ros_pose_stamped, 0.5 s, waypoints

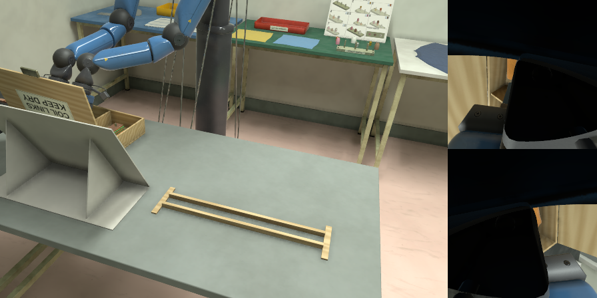R 654 -66 39, 49 16 -85, 81 27 52, 20. L 622 34 39, 50 16 -85, -81 -27 -52, 20. Base. Camera 1168 1175 672, -66 -55 -51, -66 75 5
right_pose: {position: {x: 0.6540, y: -0.0659, z: 0.0387}, orientation: {x: 0.564, y: 0.780, z: 0.216, w: 0.160}}
right_gripper: {position: 0.0195}
left_pose: {position: {x: 0.6220, y: 0.0338, z: 0.0392}, orientation: {x: -0.781, y: 0.562, z: -0.161, w: 0.219}}
left_gripper: {position: 0.0197}
base: {forward: 0.0000, left: 0.0000, turn_left: 0.000}

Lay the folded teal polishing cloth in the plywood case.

right_pose: {position: {x: 0.6862, y: -0.0568, z: 0.0621}, orientation: {x: 0.565, y: 0.780, z: 0.216, w: 0.159}}
right_gripper: {position: 0.0196}
left_pose: {position: {x: 0.6537, y: 0.0431, z: 0.0633}, orientation: {x: -0.782, y: 0.563, z: -0.158, w: 0.217}}
base: {forward: 0.0004, left: 0.0004, turn_left: 0.000}
